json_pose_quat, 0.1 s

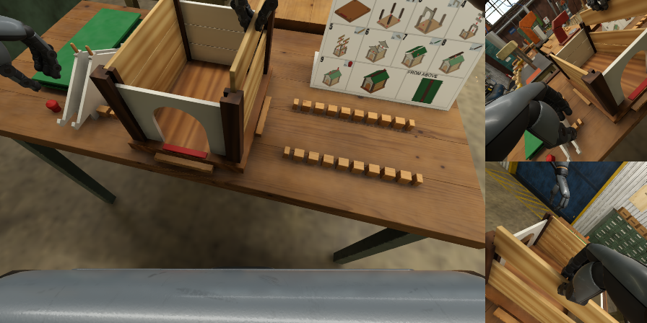R 589 -19 279, 2 4 -100, 19 98 5, 3, tips 16 36 123, 24 56 125, 6 56 124, -13 55 121. L 477 382 241, 0 0 -100, -91 42 0, 22, tips 17 -27 124, 25 -66 125, 6 -66 124, -14 -66 121. Base. Head 0 60. Camera 117 1 545, 50 0 -87, 0 -100 0
{"right": {"position": [0.589, -0.019, 0.279], "rotation": [0.006, 0.097, 0.995, 0.022], "gripper": 0.003, "thumb": [0.016, 0.036, 0.123], "index": [0.024, 0.056, 0.125], "middle": [0.006, 0.056, 0.124], "ring": [-0.013, 0.055, 0.121]}, "left": {"position": [0.477, 0.382, 0.241], "rotation": [0.001, -0.539, 0.842, 0.000], "gripper": 0.022, "thumb": [0.017, -0.027, 0.124], "index": [0.025, -0.066, 0.125], "middle": [0.006, -0.066, 0.124], "ring": [-0.014, -0.066, 0.121]}, "base": [0.000, 0.000, 0.000], "head": [0.001, 1.049]}

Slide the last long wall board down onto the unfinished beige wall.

{"right": {"position": [0.588, -0.019, 0.256], "rotation": [0.006, 0.097, 0.995, 0.020], "gripper": 0.000, "thumb": [0.024, 0.077, 0.100], "index": [0.022, 0.028, 0.110], "middle": [0.006, 0.046, 0.120], "ring": [-0.013, 0.048, 0.118]}, "left": {"index": [0.026, -0.066, 0.125], "ring": [-0.015, -0.066, 0.121]}}
